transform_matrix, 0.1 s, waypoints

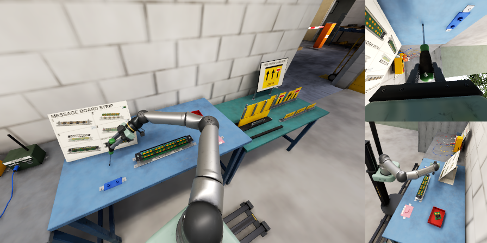R 593 142 160, 1 91 -42, -100 1 0, 33. Base. Camera 0 100 716, 61 -44 -66, -59 -81 0
matrix: -0.005 -1.000 0.009 0.593 -0.424 0.011 0.906 0.142 -0.906 0.001 -0.424 0.160; gripper: 0.033
base: 0.000 0.000 0.000

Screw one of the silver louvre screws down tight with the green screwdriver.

matrix: -0.003 -1.000 0.009 0.593 -0.682 0.009 0.731 0.142 -0.731 -0.004 -0.682 0.159; gripper: 0.029
